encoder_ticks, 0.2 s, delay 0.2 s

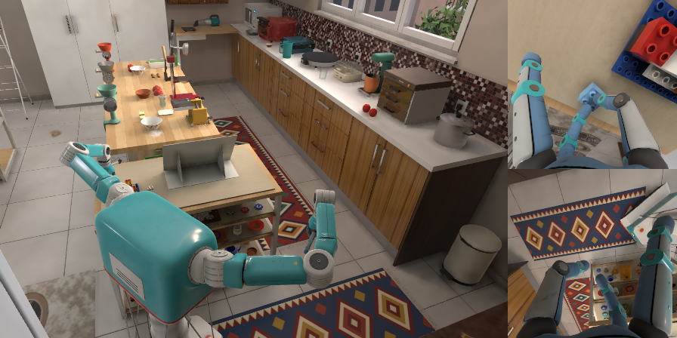R joints 74 78 -54 92 -83 100 119, 480 -393 200, 1 1 -100, -7 100 1, 17, tips 0 -16 123, 95 0 110, 0 15 123, -96 0 108. L joints 79 114 -115 77 -60 60 -79, 238 759 49, -1 1 -100, 70 -71 -1, 9, tips 0 11 122, 87 0 116, 0 -11 122, -87 0 116. Torso joints 344. Base. Camera -467 -779 1202, 66 50 -56, 63 -78 4
2894,2931,1436,3100,1103,3183,3399,17,0,-16,123,95,0,110,0,15,123,-96,0,108,2942,3347,737,2921,1363,2732,1148,9,0,11,122,87,0,116,0,-11,122,-87,0,116,344,0,0,2048

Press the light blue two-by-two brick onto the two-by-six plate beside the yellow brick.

2895,2931,1436,3099,1103,3184,3399,18,0,-16,123,97,0,108,0,16,123,-96,0,109,3047,3436,819,3051,1231,2875,1346,6,0,10,121,87,0,116,0,-9,121,-87,0,116,344,0,0,2048
